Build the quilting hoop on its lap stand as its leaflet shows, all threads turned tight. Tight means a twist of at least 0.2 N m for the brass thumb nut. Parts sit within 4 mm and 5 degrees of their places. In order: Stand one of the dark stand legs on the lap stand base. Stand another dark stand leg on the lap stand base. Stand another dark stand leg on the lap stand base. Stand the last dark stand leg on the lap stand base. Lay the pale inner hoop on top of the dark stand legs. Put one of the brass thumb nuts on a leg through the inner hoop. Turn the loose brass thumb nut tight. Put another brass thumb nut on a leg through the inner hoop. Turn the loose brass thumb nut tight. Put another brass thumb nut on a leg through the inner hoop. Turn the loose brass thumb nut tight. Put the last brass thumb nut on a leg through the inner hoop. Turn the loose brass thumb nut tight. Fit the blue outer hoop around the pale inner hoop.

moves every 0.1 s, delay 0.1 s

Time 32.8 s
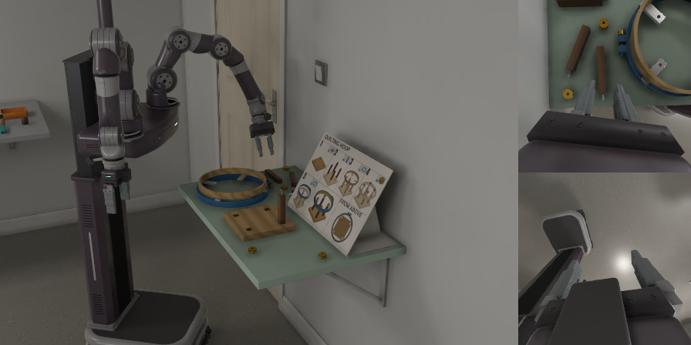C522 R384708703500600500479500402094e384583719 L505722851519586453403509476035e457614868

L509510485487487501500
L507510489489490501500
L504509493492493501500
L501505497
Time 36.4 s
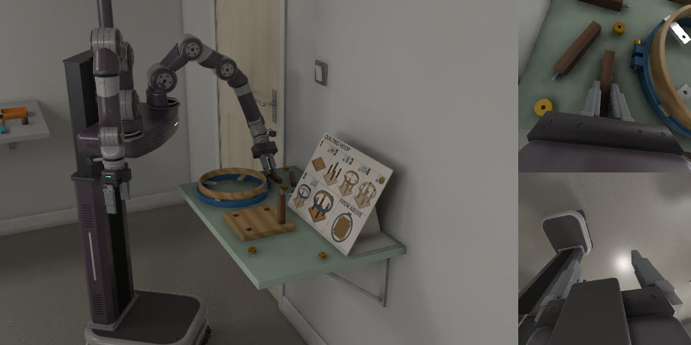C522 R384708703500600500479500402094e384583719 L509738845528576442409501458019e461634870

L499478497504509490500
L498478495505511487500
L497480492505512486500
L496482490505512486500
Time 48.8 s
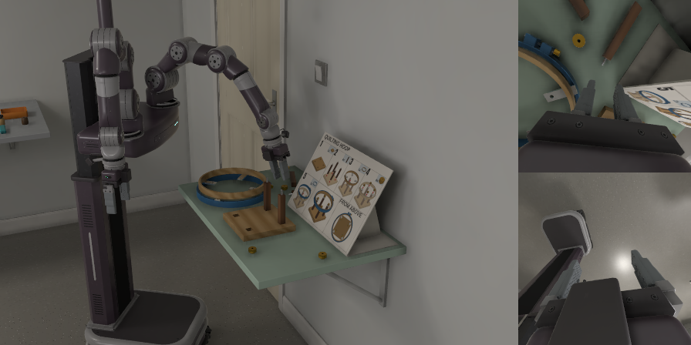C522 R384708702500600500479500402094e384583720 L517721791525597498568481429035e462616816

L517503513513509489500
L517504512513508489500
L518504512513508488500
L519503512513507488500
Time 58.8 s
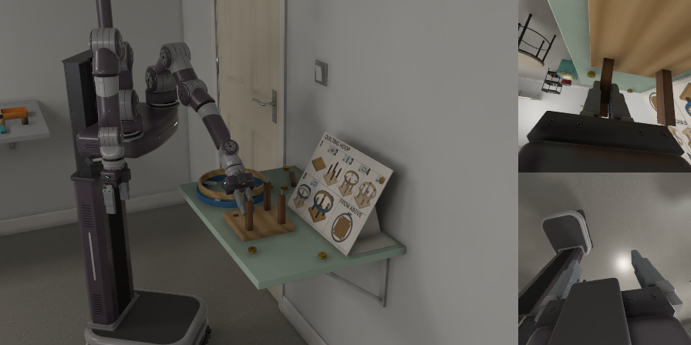C522 R384708703501600500479500402094e384584720 L486722719529569434591500540019e437643803

hold
hold
L500500501
hold
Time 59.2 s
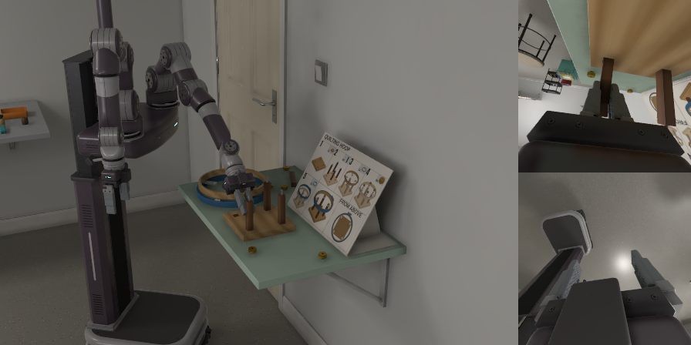C522 R384708702500600500479500402094e384583720 L487722719529569434592500540019e437643803

L500499501
hold
hold
hold
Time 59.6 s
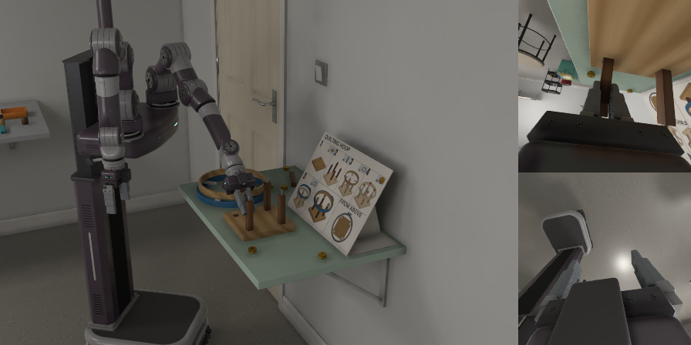C522 R384708702500600500479500402094e384583720 L487722719529569434592500540019e437643803

L500499501500500500516
hold
hold
L499499501
hold
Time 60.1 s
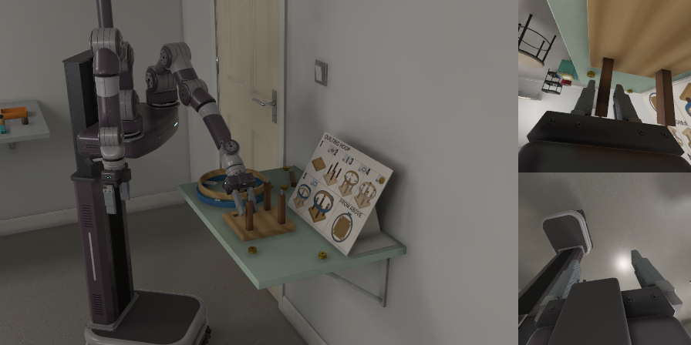C522 R384708702500600500479500402094e384583720 L487722719529570434592500540035e437642803

hold
hold
hold
L496497507501500501500
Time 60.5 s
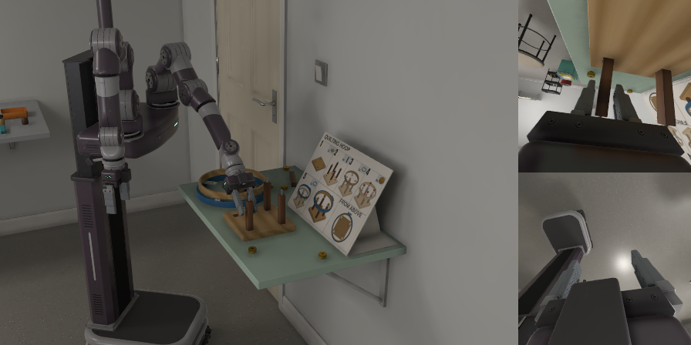C522 R384708702500600500479500402094e384583720 L487722719529570434592500540035e437642803

L493494513501499501493
L492486519501496504500
L493480523501493507500
L496478526502489510500
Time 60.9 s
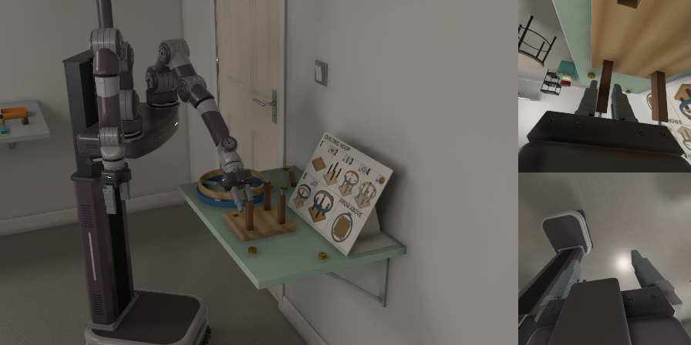C522 R384708702500600500479500402094e384583720 L485720723528571436591502542028e436638805

L498481528503487511500
L502484529503486512500
L504488531503485512500
L505491533503484512500
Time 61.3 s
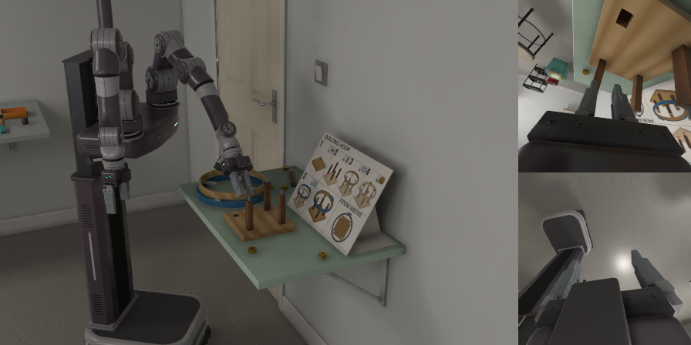C522 R384708702500600500479500402094e384583720 L484712734528577443581513557028e436622808

L506493534503484512500
L507495534503484511500
L508496534502483511500
L509498534502483510500
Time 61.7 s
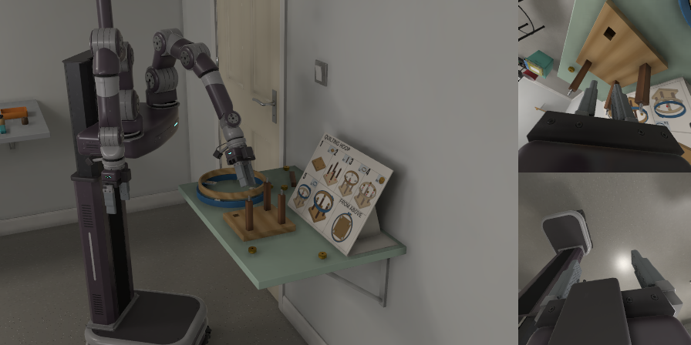C522 R384708702500600500479500402094e384583720 L486709747526584452563523574028e440610809

L509499534501483510500
L509500534501483510500
L509500534501483509500
L510501533500483509500
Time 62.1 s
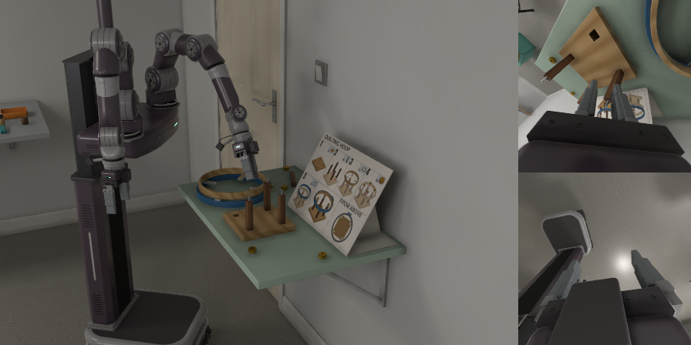C522 R384708702500600500479500402094e384583720 L490708761525588459540529587028e445603812

L510502533499482508500
L510502533499482508500
L510502532499482508500
L510502531498483508500
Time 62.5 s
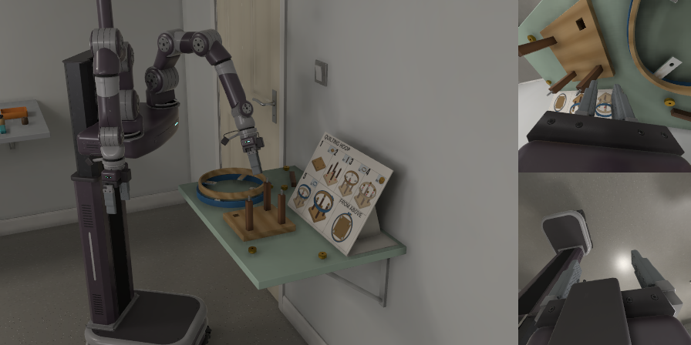C522 R384708702500600500479500402094e384583720 L495709774523590464513533593028e450600817

L510503531497483508500
L510503531496483508500
L510503531496483507500
L510503530496483507500
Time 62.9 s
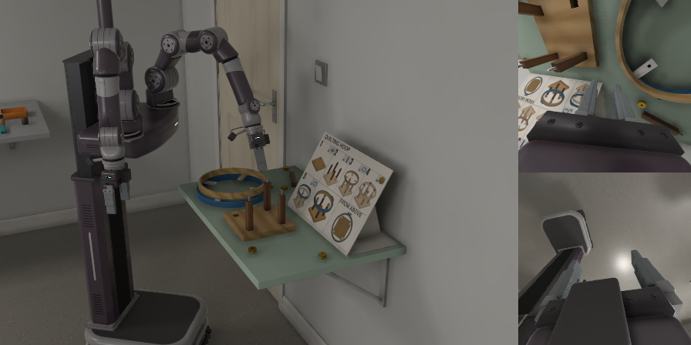C522 R384708702500600500479500402094e384584720 L499710786521592466486537592028e456599823

L510504530495483507500
L511505529494483507500
L511505528494483507500
L511505527494484508500
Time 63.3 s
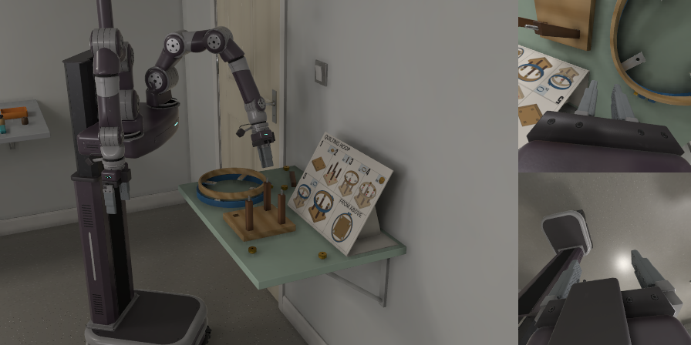C522 R384708702500600500479500402094e384584720 L504712798520591464460541582028e460601831

L511505527493484508500
L512505527493484507500
L511505526493485507500
L511506525492485508500
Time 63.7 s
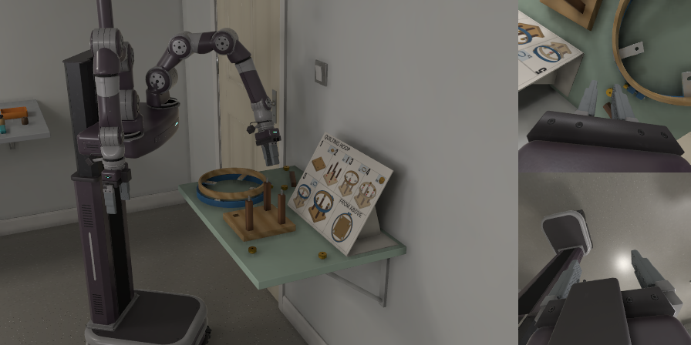C522 R384708702500600500479500402094e384584720 L510715811518589459435542563028e467605841

L511507525492485508500
L512507525491485508500
L512507524491485508500
L512508523491486509500
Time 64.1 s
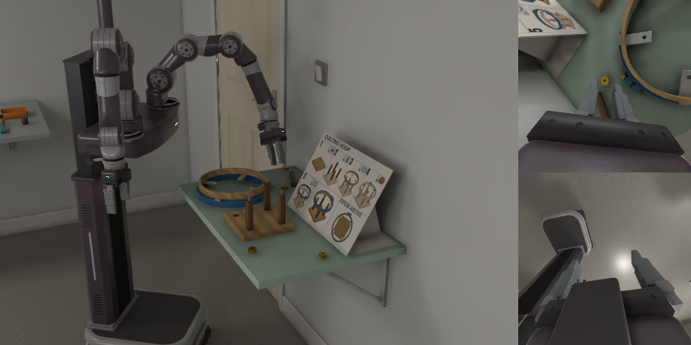C522 R384708703500600500479500402094e384584720 L515718821517586452419540542028e472610851

L512508522491486509500
L512508522491486509500
L512509521491486509500
L513510520490487509500
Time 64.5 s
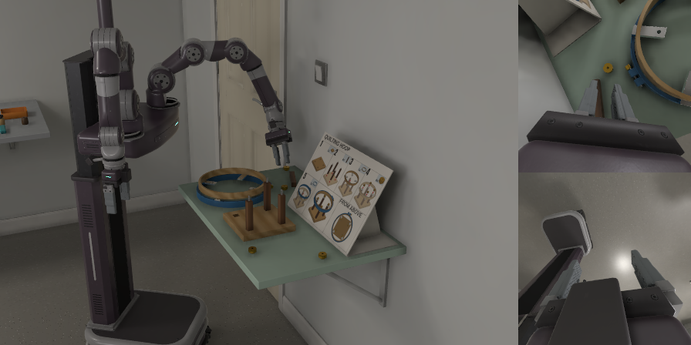C522 R385708703500600500479500402094e384583720 L520721829516582445408533523028e474616858

L512511519491488508500
L510511516493490507500
L507509512495493505500
L504504506
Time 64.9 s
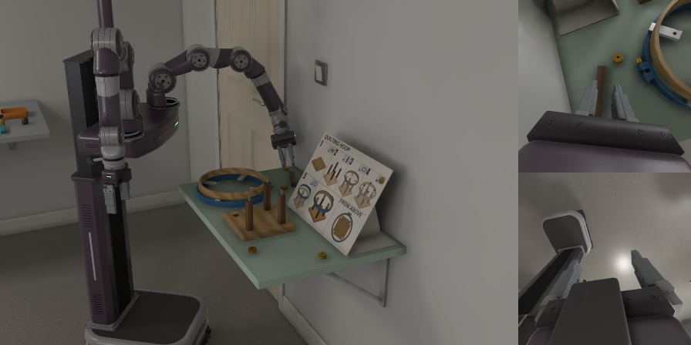C522 R385708703500600500479500402094e384583720 L526726837516576437402521502028e477629866

L501500502499499500500
hold
L499499500
hold
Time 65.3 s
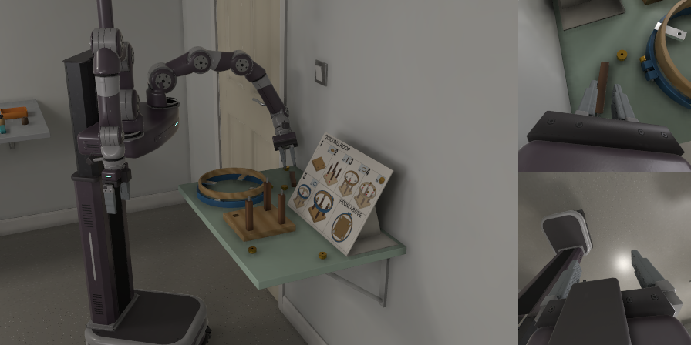C522 R384708703500600500479500402094e384583720 L527727838516575436402520500028e477629867

hold
hold
L499499499
hold
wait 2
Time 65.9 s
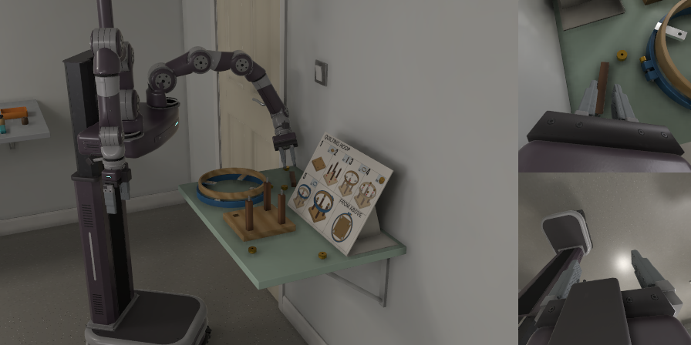C522 R385708703500600500479500402094e384583720 L527727837516575436402520500028e477629867

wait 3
L500498501500499500500
L500499501500498499500
L501503501
L501509501
L502512501
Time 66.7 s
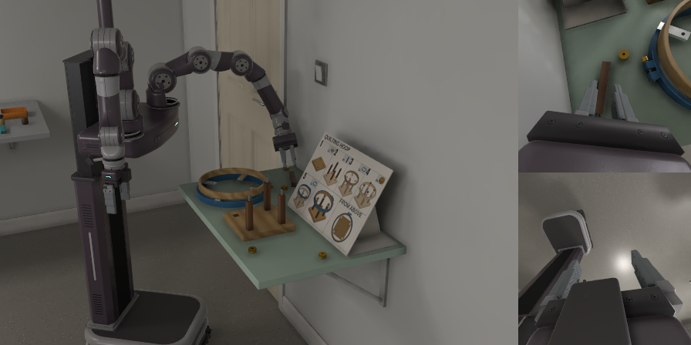C522 R384708703500600500479500402094e384583720 L528728838518575436402521498028e477630867

L502514500
L502513500
L501512500
L501510500
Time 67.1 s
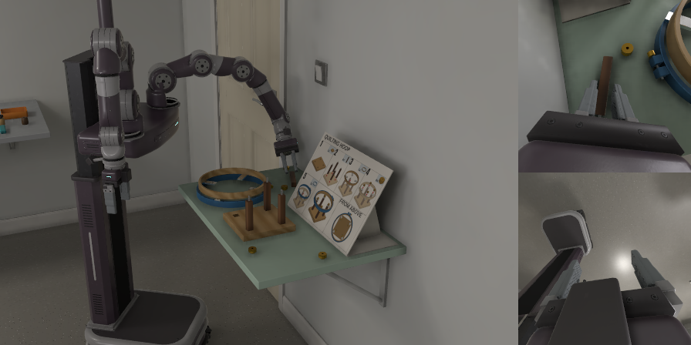C522 R385708703500600500479500402094e384583720 L529734838517575436402521498028e478636867

L501508500
L501505500
L500502501
hold
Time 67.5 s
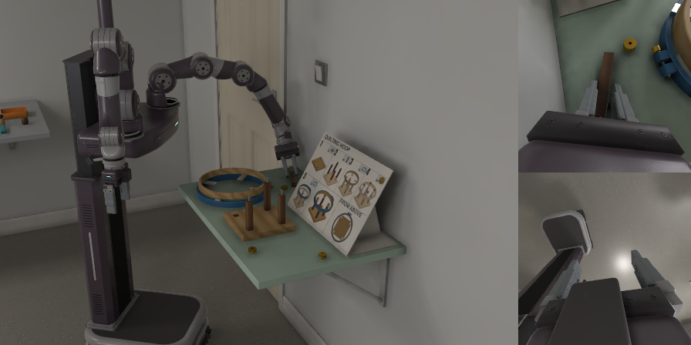C522 R385708703500600500479500402094e384583720 L530737838517575436402521498028e478640867

hold
L499499500
L499499500499500500472
hold
hold
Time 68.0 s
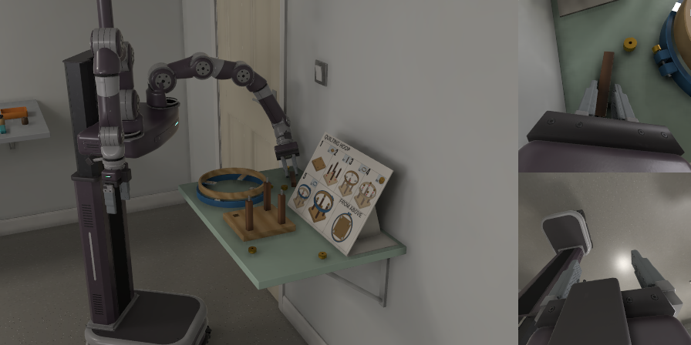C522 R384708703500600500479500402094e384583720 L530737838518575436402521498024e478640867

hold
hold
hold
L498494500
L497488500
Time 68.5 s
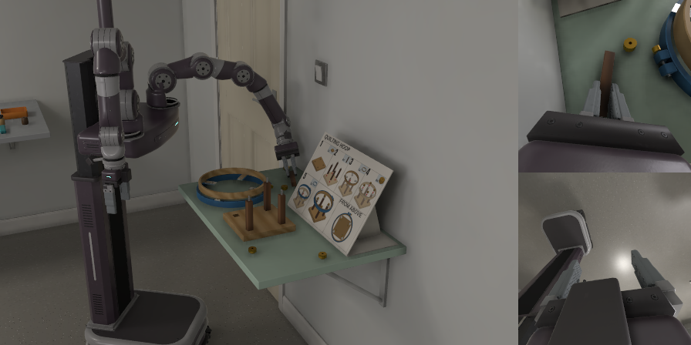C522 R385708703500600500479500402094e384584720 L530737838518575436402521498019e478640867

L496479500
L493473499
L490469496501502499500
L487469491501504497500
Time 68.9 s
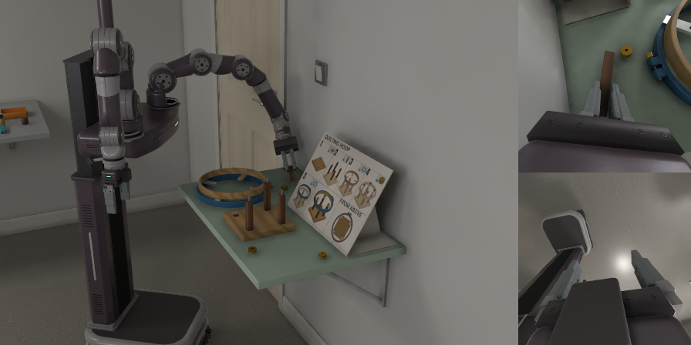C522 R385708703500600500479500402094e384583720 L528730838518575436402521498019e478632867

L483474486501507493500
L482479482502510490500
L482484480503512488500
L483487480503513487500
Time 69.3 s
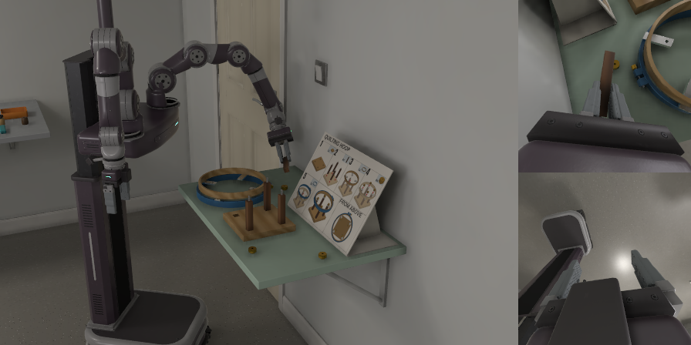C522 R384708703500600500479500402094e384584720 L522720833520575436405530507019e474619864

L484490480503514487500
L484491479503514487500
L484491479503513487500
L485491479503513486500
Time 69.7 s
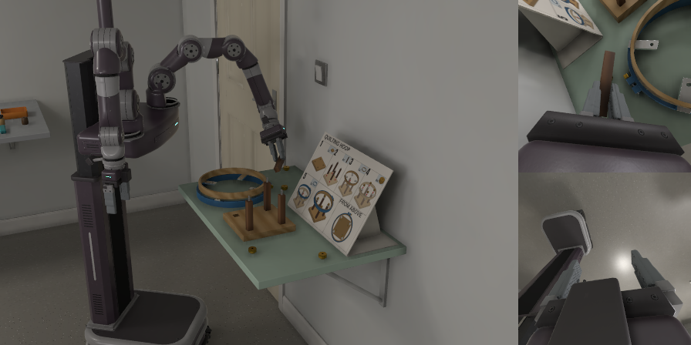C522 R384708703500600500479500402094e384583720 L514715823522574436417549528019e470611857

L485492479504514486500
L485492479504513486500
L485493478503513486500
L486493478503513486500
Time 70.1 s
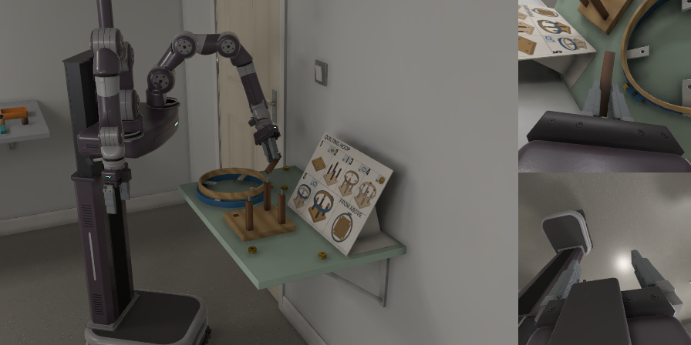C522 R384708703500600500479500402094e384583720 L509712815524573436433560544019e466608852

L486493478504513487500
L486493478504513487500
L486493478503514486500
L486494478503514486500
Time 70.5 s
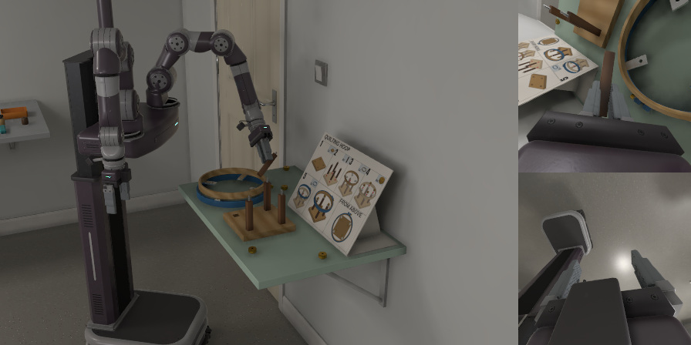C522 R384708703500600500479500402094e384583720 L503710806526572436455568558019e461606846

L487494477504513486500
L487494477504512486500
L487494477504513486500
L487495477504513487500
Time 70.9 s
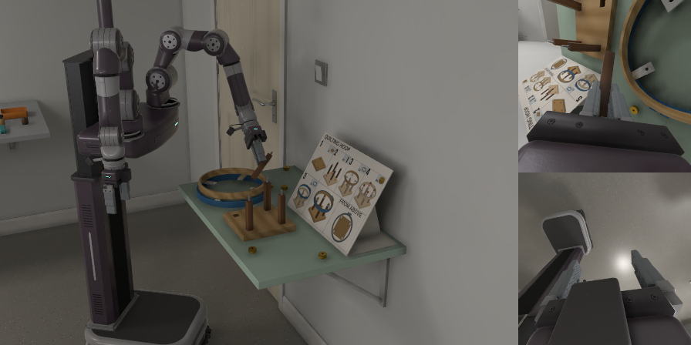C522 R384708703500600500479500402094e384583720 L498708796529570434481571568019e455605840

L488495477504513487500
L488495478504513486500
L487495477504513486500
L487496477504513486500
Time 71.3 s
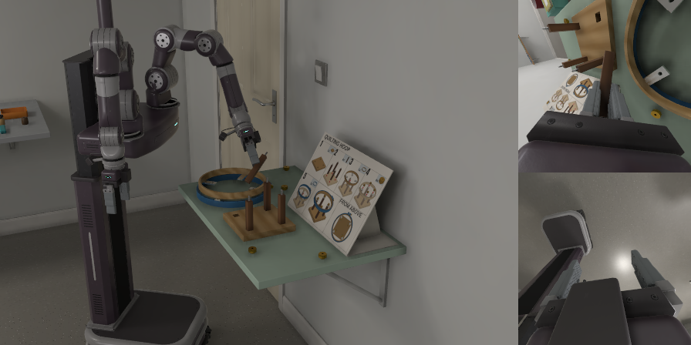C522 R384708702500600500479500402094e384583720 L492706786530568433509568573019e450604834

L488496477504513487500
L489496477505513487500e490500487
L489497477505513487500
L488498477504513486500
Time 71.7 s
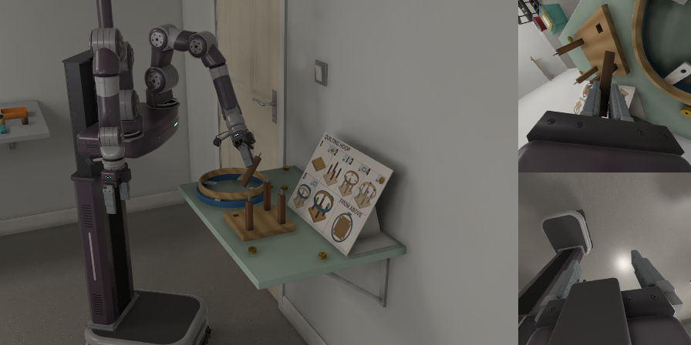C522 R384708702500600500479500402094e384583720 L487705775531567432538557573019e443605828

L489499477504513486500
L489499477505513487500
L489500477505513487500
L489501477504513487500
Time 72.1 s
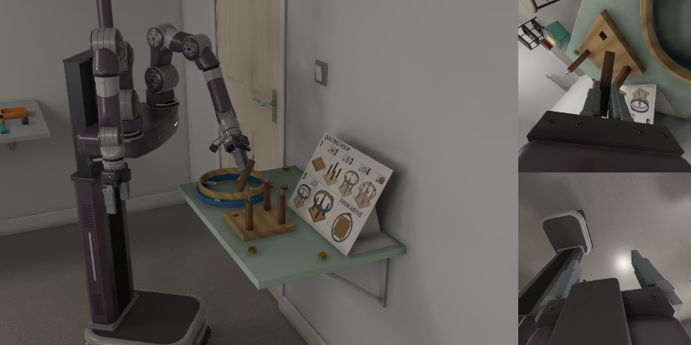C522 R384708702500600500479500402094e384583720 L483705766531566431559544568019e439606825

L490502477504513487500
L490504477505513487500
L490506478505513486500
L490509479505513486500
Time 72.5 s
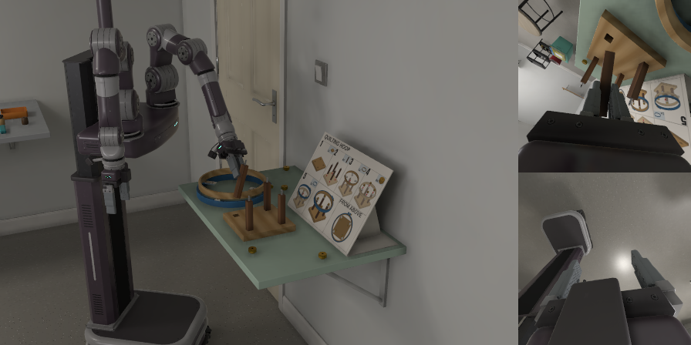C522 R384708702500600500479500402094e384583720 L479706756530565430577526558019e436610821

L491513483505513487500
L493516486504512488500
L496516491503510491500e503516491
L497514495502507493500e505511491
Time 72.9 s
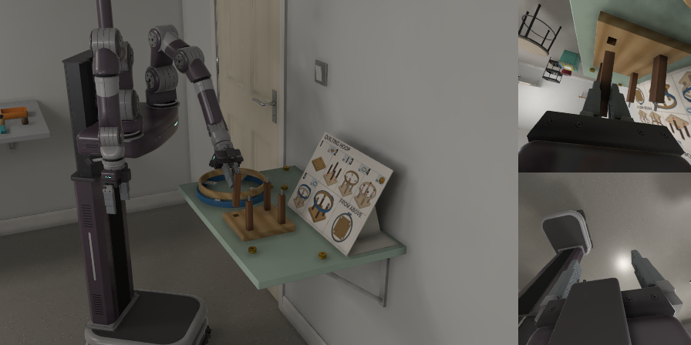C522 R384708702500600500479500402094e384583720 L475711748529564429590507543019e433617817

L499508499
hold
L499499502500500500500
hold
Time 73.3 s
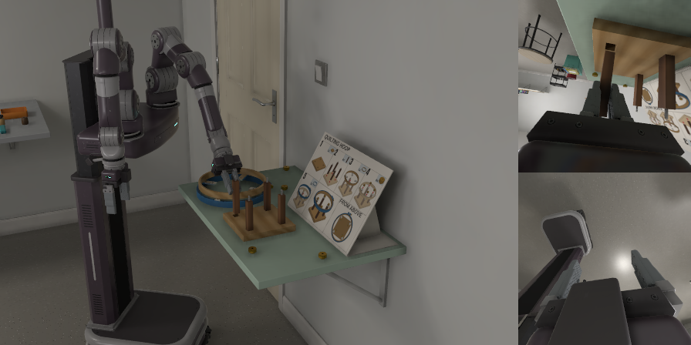C522 R384708702500600500479500402094e384583720 L475715746529563428593500537019e435620814

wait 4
L500499501
hold
L501499501
hold
hold
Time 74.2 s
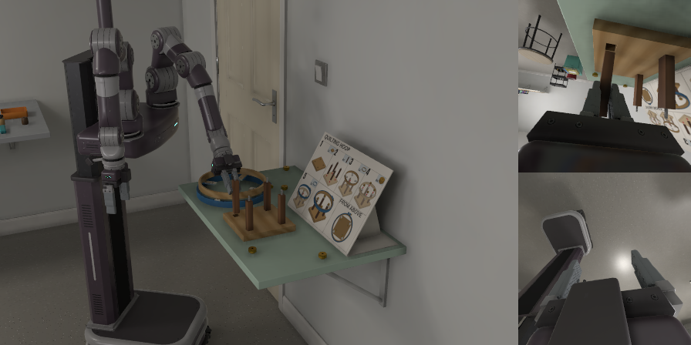C522 R384708702500600500479500402094e384583720 L475715746529564428593500537019e435620814

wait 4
L499501502
L499503503500501500500
L499504503
L499504503
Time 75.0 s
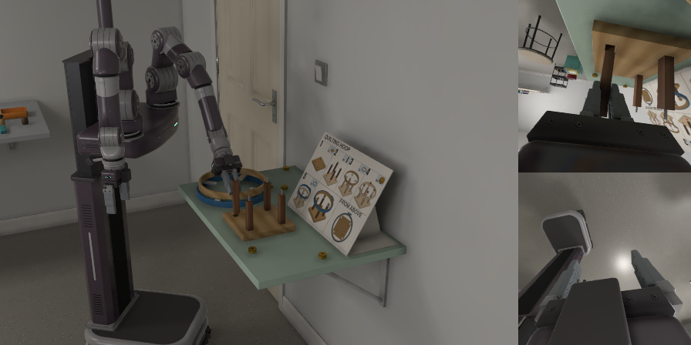C522 R384708702500600500479500402094e384583720 L474716747528564428593500537019e435620814

L499505502
L499505501500500500500
L499505501
L499505501
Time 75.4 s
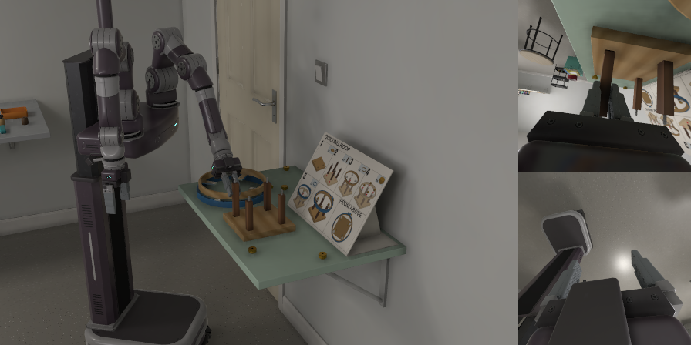C522 R384708702500600500479500402094e384583720 L474719747528564428593500536019e436623814

L499506502
L499508501
L499510501
L500508500
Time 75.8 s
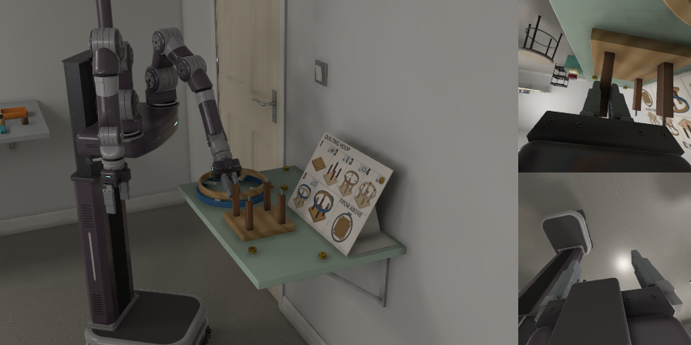C522 R384708703501600500479500402094e384584720 L474720747529563428593500537019e436624814

L500506501
L500506501
L499507501
L499508501
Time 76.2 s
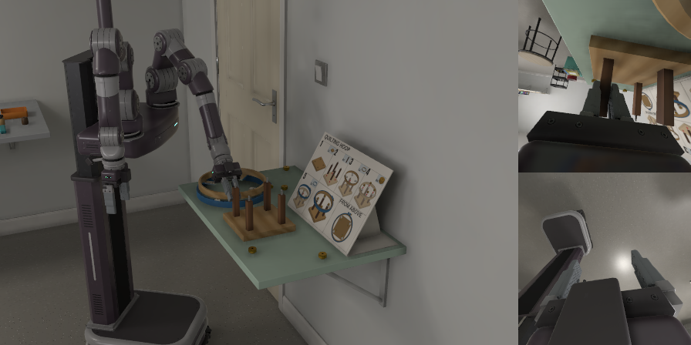C522 R384708702501600500479500402094e384583720 L474722747528563428593500537019e436626813

hold
hold
hold
L501500500500500500500
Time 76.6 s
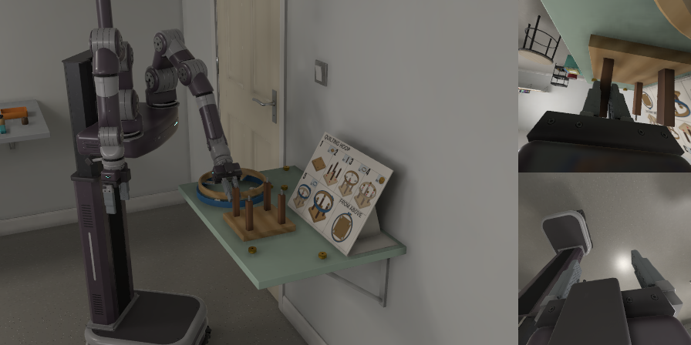C522 R384708703501600500479500402094e384584720 L474723747529562427593500537019e437627813

hold
hold
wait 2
L500499501
hold
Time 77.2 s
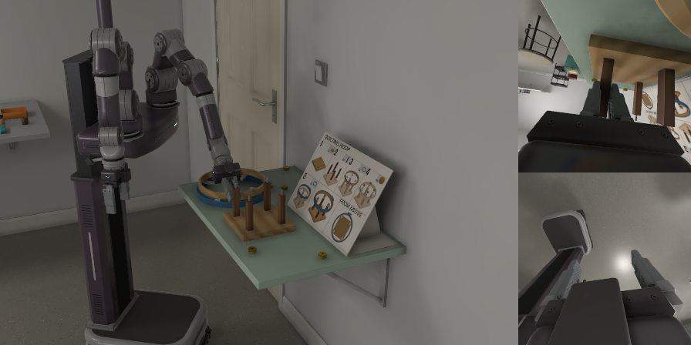C522 R384708702501600500479500402094e384583720 L475723747529562427593500536019e436627813

hold
hold
L500499501500500500516
hold
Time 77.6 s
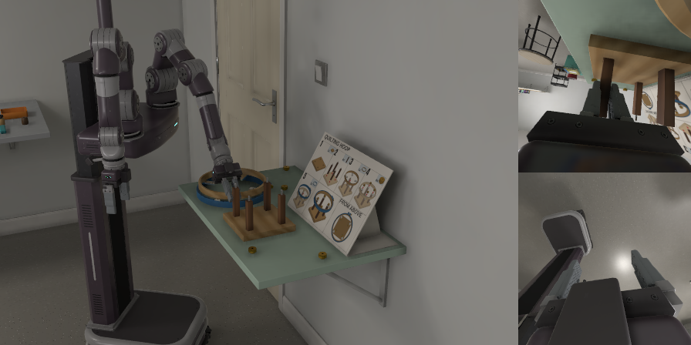C522 R384708702500600500479500402094e384583720 L475723747529562427593500536019e436627813

hold
hold
hold
hold
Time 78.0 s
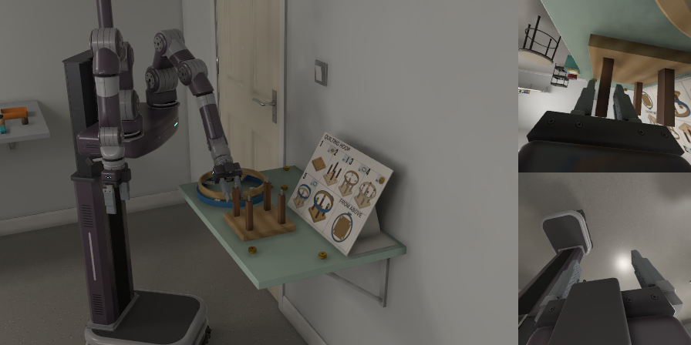C522 R384708702500600500479500402094e384583720 L475723747529562427593500537035e436627813

L497499507502500501500
L494497513503501502500
L491490517504502505500
L489486519506503508500
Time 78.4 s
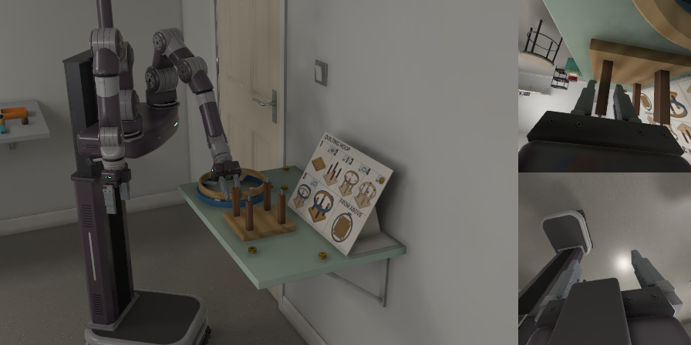C522 R384708702500600500479500402094e384583720 L473722750527565429593501536035e436625814

L489485517509504510500
L488487515511505512500
L487490514512505513500
L485492515513505514500
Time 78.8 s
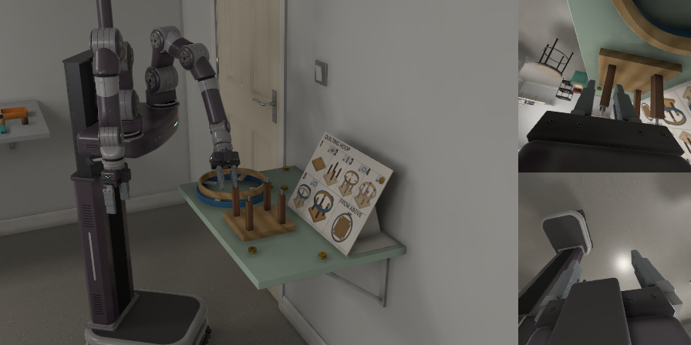C522 R384708702500600500479500402094e384583720 L468716757513577437594510531035e438613816

L482495517514506513500
L480497519514506512500
L479500520514506511500
L479502522515506510500
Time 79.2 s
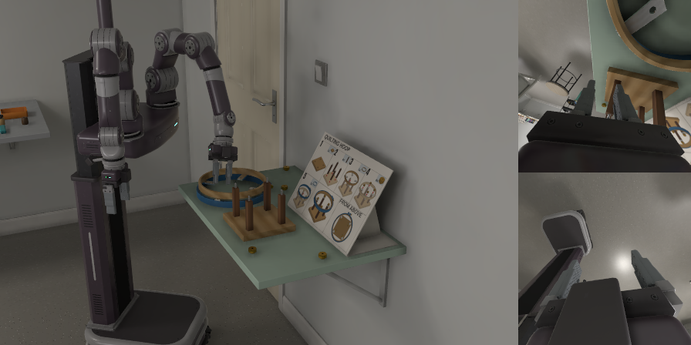C522 R384708702500600500479500402094e384583720 L461714763494588453594521527035e444602812

L479504524516506509500
L480505525517505507500
L481505526518504505500
L483505527517503503500
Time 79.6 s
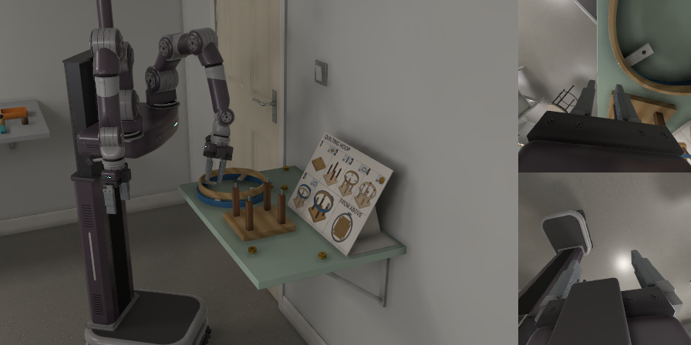C522 R384708702500600500479500402094e384583720 L453716773482595474593525526035e447598807

L484505526516502501500
L486505524516501499500
L487505523515500498500
L489505521514499497500
